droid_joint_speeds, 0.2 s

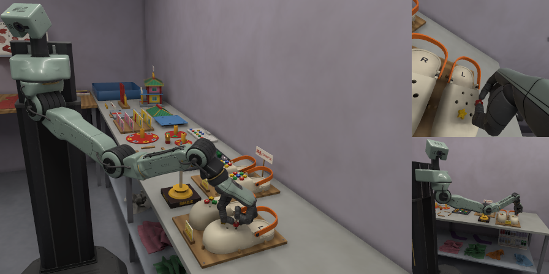R joints -38 65 50 12 -80 -29, 692 544 94, 9 -6 -99, 40 92 -1, 5, tips 22 37 129, 25 69 131, 8 53 82, -13 50 73. Torso joints 443. Base. Camera 1423 124 667, -87 36 -33, 37 93 4

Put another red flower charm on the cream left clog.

[0.08, 0.13, -0.29, 0.31, 0.02, -0.13, 1.00, 0.000, 0.000, 0.000, 0.000, 0.000, 0.000, 0.000, 0.000, 0.000, 0.000, 0.000, 0.000, 0.000, 0.000, 0.000, 0.00]
